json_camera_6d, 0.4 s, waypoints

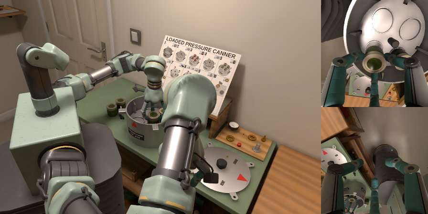R 39 177 526, -4 82 57, -100 -2 -5, 59, tips 0 -38 146, 32 19 146, -32 19 146. L -31 35 1013, -4 81 58, -15 -58 80, 50, tips 0 33 145, 29 -16 146, -29 -17 146. Base. Camera 771, 4 -82 -57
{"right": {"position": [0.039, 0.177, 0.526], "rotation": [0.026, 0.572, -0.820, -0.999, -0.021, -0.047], "gripper": 0.059, "thumb": [0.000, -0.038, 0.146], "index": [0.032, 0.019, 0.146], "middle": [-0.032, 0.019, 0.146]}, "left": {"position": [-0.031, 0.035, 1.013], "rotation": [-0.988, 0.053, -0.145, -0.149, -0.577, 0.803], "gripper": 0.050, "thumb": [0.000, 0.033, 0.145], "index": [0.029, -0.016, 0.146], "middle": [-0.029, -0.017, 0.146]}, "base": [0.000, 0.000, 0.000]}

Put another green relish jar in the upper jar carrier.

{"right": {"position": [0.039, 0.176, 0.526], "rotation": [0.027, 0.571, -0.820, -0.999, -0.020, -0.046], "gripper": 0.059, "thumb": [0.000, -0.038, 0.146], "index": [0.033, 0.019, 0.146], "middle": [-0.033, 0.019, 0.146]}, "left": {"position": [-0.032, 0.042, 1.017], "rotation": [-0.988, 0.055, -0.144, -0.149, -0.575, 0.805], "gripper": 0.035, "thumb": [0.000, 0.003, 0.132], "index": [-0.009, 0.005, 0.123], "middle": [0.009, 0.005, 0.123]}, "base": [0.000, 0.000, 0.000]}
